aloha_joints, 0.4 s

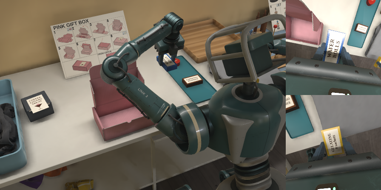R joints 98 78 -76 139 -86 97 -114, 332 -279 923, 25 -2 -97, -7 -100 0, 54. L joints 130 36 -92 105 113 -96 72, 409 118 1075, 26 0 -97, 2 -100 1, 48. Torso joints 262. Base. Camera -624 611 1823, 73 -27 -63, -38 -93 -4
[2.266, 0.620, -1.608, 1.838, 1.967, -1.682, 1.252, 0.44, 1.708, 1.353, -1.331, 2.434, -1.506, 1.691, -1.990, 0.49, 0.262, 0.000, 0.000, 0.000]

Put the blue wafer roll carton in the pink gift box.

[2.284, 0.918, -1.605, 1.942, 1.947, -1.774, 1.077, 0.35, 1.707, 1.353, -1.332, 2.434, -1.508, 1.691, -1.990, 0.40, 0.263, 0.000, 0.000, 0.000]
